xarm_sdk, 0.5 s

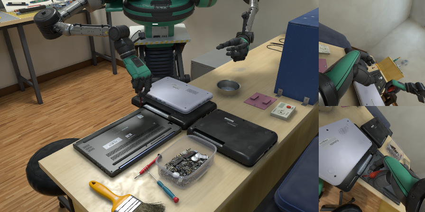R 437 -119 90, -7 -13 -99, 70 70 -14, 9, tips 15 33 124, 24 58 125, 5 56 125, -10 43 56, -22 42 51. L 363 211 207, 37 -93 -2, -93 -36 -3, 42, tips 15 -18 124, 23 -75 126, 6 -75 125, -10 -40 66, -21 -39 60. Base. Camera 1373 -137 584, -85 8 -51, 11 99 -2
right.set_servo_cartesian([436.7, -118.6, 89.7, -171.7, 2.3, 135.1])
right.set_gripper_position(82)
right.move_thumb(15.2, 33.0, 124.2)
right.move_index(23.8, 58.2, 125.2)
right.move_middle(5.3, 56.2, 125.2)
right.move_ring(-9.8, 43.5, 55.8)
right.move_little(-21.6, 42.3, 50.5)
left.set_servo_cartesian([363.0, 211.4, 206.7, -122.8, -87.8, -125.8])
left.set_gripper_position(370)
left.move_thumb(14.5, -18.1, 124.5)
left.move_index(23.2, -74.8, 125.6)
left.move_middle(5.9, -74.9, 125.4)
left.move_ring(-10.2, -40.4, 66.1)
left.move_little(-21.4, -38.8, 59.6)
base.move(0.0, 0.0, 0.0)

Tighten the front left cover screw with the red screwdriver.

right.set_servo_cartesian([435.2, -121.0, 87.4, -171.4, 2.6, 94.7])
right.set_gripper_position(5)
right.move_thumb(16.9, 48.8, 119.3)
right.move_index(21.8, 48.4, 121.6)
right.move_middle(5.5, 52.8, 123.9)
right.move_ring(-9.9, 43.6, 55.7)
right.move_little(-21.2, 42.4, 50.5)
left.set_servo_cartesian([363.2, 211.3, 206.7, -123.2, -87.8, -125.4])
left.set_gripper_position(372)
left.move_thumb(14.6, -18.2, 124.5)
left.move_index(23.2, -74.9, 125.5)
left.move_middle(5.9, -75.0, 125.4)
left.move_ring(-10.2, -40.5, 65.6)
left.move_little(-21.1, -38.8, 59.6)
